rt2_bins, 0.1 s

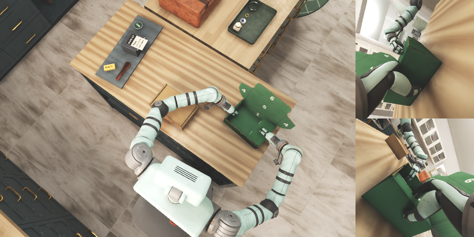R 563 -189 67, 27 33 -90, 15 91 38, 45, tips 12 11 104, 18 69 105, 4 68 105. L 585 26 21, 28 -27 -92, 7 96 -26, 6, tips 10 -31 103, 17 -49 104, 4 -51 104. Base. Camera 76 -33 1444, 20 20 -96, 60 -80 -4

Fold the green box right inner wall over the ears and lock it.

0 128 127 125 118 130 128 170 128 128 128 128 127 128 128 127 128 128 128 128 128 128 128 255 128 128 128 128 128 128 128 128 128 128 128 128
